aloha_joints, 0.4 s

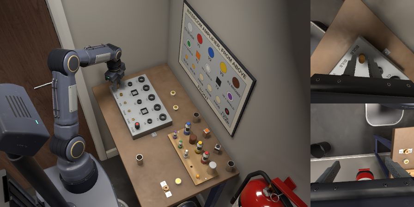R joints -19 -7 -18 107 -22 80 4, 330 -299 222, 0 0 -100, -3 100 0, 110. L joints 36 19 -7 90 -14 58 -90, 368 529 75, 0 0 -100, 80 59 0, 27. Torso joints 495. Camera 166 -464 1224, 23 56 -80, 92 -39 0
[0.622, 0.338, -0.127, 1.564, -0.252, 1.013, -1.563, 0.25, -0.339, -0.124, -0.318, 1.874, -0.390, 1.402, 0.065, 1.00, 0.495]

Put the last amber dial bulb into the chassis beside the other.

[0.611, 0.319, -0.127, 1.552, -0.254, 1.047, -1.554, 0.25, -0.339, -0.124, -0.318, 1.874, -0.390, 1.402, 0.064, 1.00, 0.495]
